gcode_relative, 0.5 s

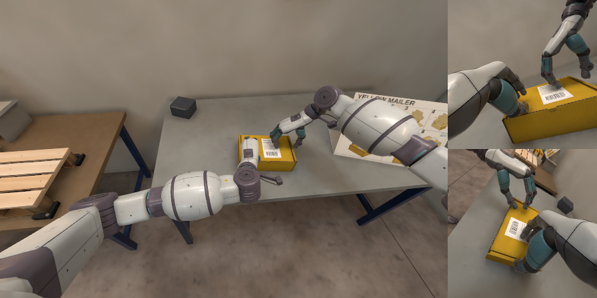R 713 -245 903, -3 -9 -100, 10 99 -10, 60, tips 21 17 153, 30 98 154, 4 97 154. L 659 -93 906, 60 -18 -78, -80 -17 -57, 19, tips 21 -39 153, 30 -78 155, 6 -78 154. Base. Head 3 49. Camera 156 5 1497, 65 4 -76, 6 -100 0

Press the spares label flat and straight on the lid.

T1 G91 G1 X-37.2 Y-1.3 Z0.7 A0.0 B0.0 C0.0 S58.9
T1 M100 (middle) 0.6 1.7 0.5
T2 G91 G1 X0.0 Y0.0 Z0.0 A0.0 B0.0 C0.0 S34.0
T2 M100 (thumb) 0.1 1.4 0.0
